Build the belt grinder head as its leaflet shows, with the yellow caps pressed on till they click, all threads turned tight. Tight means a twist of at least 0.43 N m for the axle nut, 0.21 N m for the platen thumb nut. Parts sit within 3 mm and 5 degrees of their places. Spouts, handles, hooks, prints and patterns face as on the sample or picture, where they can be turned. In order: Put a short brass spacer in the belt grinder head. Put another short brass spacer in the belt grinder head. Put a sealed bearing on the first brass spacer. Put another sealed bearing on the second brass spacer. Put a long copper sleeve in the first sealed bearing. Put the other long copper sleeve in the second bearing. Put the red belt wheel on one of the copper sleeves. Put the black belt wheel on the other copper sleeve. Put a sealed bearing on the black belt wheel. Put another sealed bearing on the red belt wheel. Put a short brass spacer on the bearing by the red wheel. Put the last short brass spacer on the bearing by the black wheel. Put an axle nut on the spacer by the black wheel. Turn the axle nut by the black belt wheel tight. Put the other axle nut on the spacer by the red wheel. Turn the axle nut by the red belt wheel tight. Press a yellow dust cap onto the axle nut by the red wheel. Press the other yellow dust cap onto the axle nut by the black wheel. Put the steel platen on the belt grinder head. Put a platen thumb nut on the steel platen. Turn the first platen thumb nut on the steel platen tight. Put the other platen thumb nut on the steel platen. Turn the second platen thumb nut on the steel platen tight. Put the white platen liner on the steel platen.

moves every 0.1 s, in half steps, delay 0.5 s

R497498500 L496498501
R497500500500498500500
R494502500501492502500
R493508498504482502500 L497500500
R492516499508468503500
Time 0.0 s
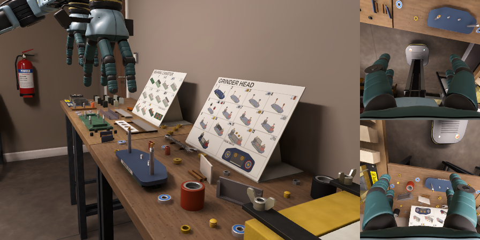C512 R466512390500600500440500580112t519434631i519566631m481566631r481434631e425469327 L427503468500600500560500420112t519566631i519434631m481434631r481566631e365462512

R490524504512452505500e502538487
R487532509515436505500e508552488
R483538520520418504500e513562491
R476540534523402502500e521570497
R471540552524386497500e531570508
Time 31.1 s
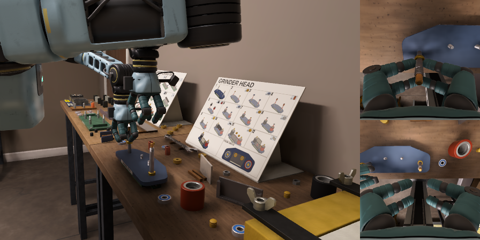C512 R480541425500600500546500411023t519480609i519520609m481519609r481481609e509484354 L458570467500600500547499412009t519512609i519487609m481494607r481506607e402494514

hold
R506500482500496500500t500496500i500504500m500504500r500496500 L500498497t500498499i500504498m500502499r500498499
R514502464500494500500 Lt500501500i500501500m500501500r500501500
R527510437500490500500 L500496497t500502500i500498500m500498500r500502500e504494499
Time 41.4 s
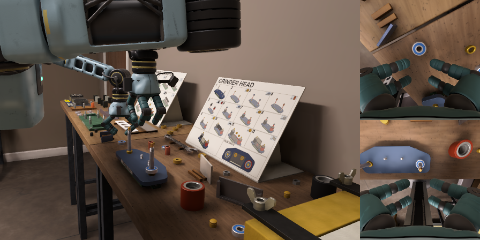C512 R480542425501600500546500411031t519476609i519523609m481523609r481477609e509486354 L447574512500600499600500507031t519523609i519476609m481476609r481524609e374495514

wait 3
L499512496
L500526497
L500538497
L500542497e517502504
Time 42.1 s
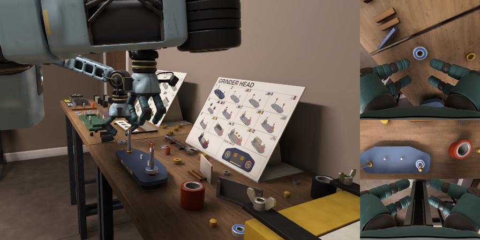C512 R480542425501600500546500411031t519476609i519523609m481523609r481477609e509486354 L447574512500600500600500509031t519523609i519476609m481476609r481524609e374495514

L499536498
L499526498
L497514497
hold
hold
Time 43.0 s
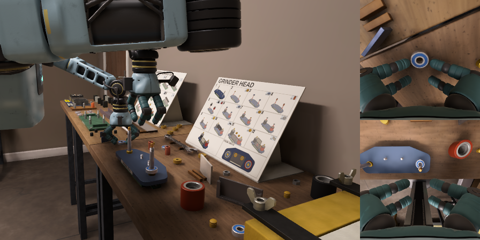C512 R480542425501600500546500411031t519476609i519523609m481523609r481477609e509485354 L447583512500600500600500509031t519523609i519476609m481476609r481524609e377496515

L500498497t500495500i500505500m500505500r500495500
hold
Li500504501m500504501r500496501
Lt500501500i500499500m500505500r500495500
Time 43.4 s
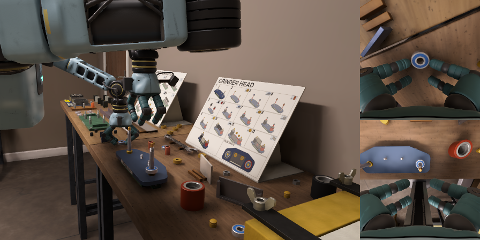C512 R480542425501600500546500411031t519476609i519523609m481523609r481477609e509485354 L446583512500600500600500509024t519520609i519479609m481479609r481521609e377496515

Lt500498498i500503498m500501499r500499499
Lt500497497i500506496m500503497r500497497
L499500498t500494497i500509496m500505496r500495496
hold
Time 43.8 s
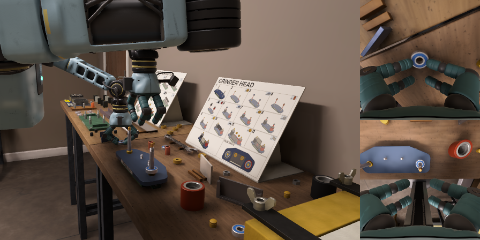C512 R480542425501600500546500411031t519476609i519523609m481523609r481477609e509485354 L447583512500600501600500509020t519517610i519481610m481484609r481516609e377496515

L499498498
L499496498m500501500r500499500
L499488498
L500480497
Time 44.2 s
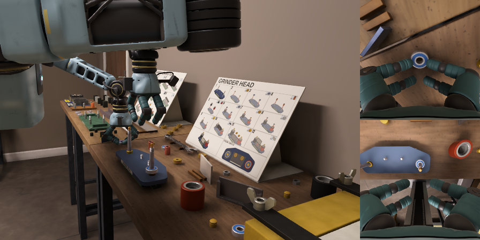C512 R480542425501600500546500411031t519476609i519523609m481523609r481477609e509485354 L447583512500600501600500509020t519517609i519481609m481487607r481513607e377496515

L500466494
L501452486499502498500
L508434464500508500500
L516422439500514500500
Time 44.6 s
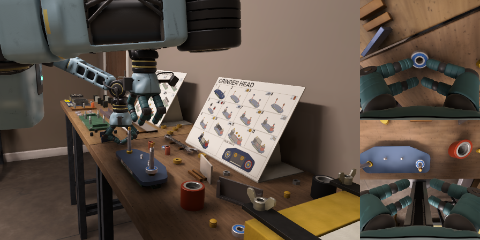C512 R480542425501600500546500411031t519476609i519523609m481523609r481477609e509485354 L447583512500600501600500509020t519517609i519481610m481490605r481510606e377496515

L523416414500520500500
L528418399500524500500
L529422390498526501500
L530424389498526501500e562474504
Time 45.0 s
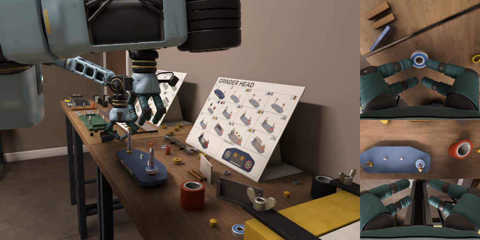C512 R480542425501600500546500411031t519476609i519523609m481523609r481477609e509485354 L447576510501600500600499508020t519517609i519481610m481490606r481510606e375495515

L529424387498526501500
L531424386500526500500
L531432383500526500500
L529444387498526501500
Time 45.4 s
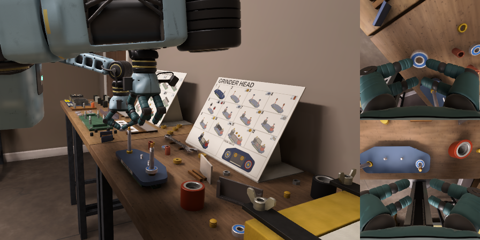C512 R480542425501600500546500411031t519476609i519523609m481523609r481477609e509485354 L452563496501600501600499496020t519517609i519481610m481490606r481510606e379493515

L525474407498522501500
L518500432498516501500i500509494
L508512461
L503510482
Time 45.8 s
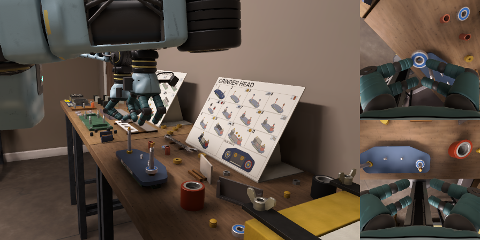C512 R480542425501600500546500411031t519476609i519523609m481523609r481477609e509486354 L457551478501600501598500481019t519517609i519481610m481490606r481510606e391488516

L499504493499502498500
hold
hold
hold
